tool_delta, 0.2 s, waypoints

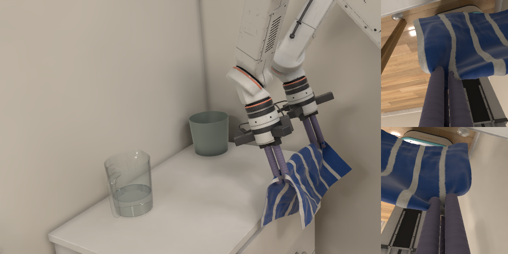R 295 460 1102, 28 95 -17, -38 27 88, 9. L 172 461 931, 25 95 -20, 58 2 81, 9. Camera 1383, -3 32 95, 100 10 0

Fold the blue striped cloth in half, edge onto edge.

R509498524502499498496 L500491524499498498496
